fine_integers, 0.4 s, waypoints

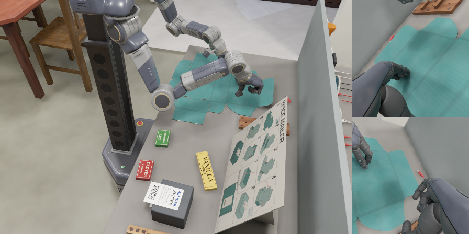R 560 -136 98, -4 -2 -100, 79 62 -4, 29, tips 16 16 107, 16 77 107, 6 44 74, -10 40 66, -21 39 60. L 477 57 15, 3 -1 -100, -93 36 -3, 96, tips 14 11 122, 21 -106 124, 4 -106 125, -13 -107 122, -28 -104 102. Base. Camera 466 -1131 942, -15 68 -72, 98 20 -1
55964,-13627,9829,-13615,-27976,497,2936,1553,1608,10685,1609,7736,10729,622,4352,7393,-984,4007,6617,-2137,3921,5953,47703,5664,1500,-17648,25710,-366,9600,1439,1140,12221,2108,-10568,12423,393,-10568,12526,-1253,-10688,12155,-2813,-10437,10222,0,0,0

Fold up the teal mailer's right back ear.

51963,-15375,8024,-9645,-29861,-182,2884,1560,1575,10694,1627,7682,10753,630,4304,7436,-995,4030,6550,-2134,3842,6005,47630,5829,34,-17963,25757,-55,9600,1954,776,12335,2109,-10568,12423,200,-10810,12628,-1253,-10688,12155,-2813,-10437,10222,-5,9,0
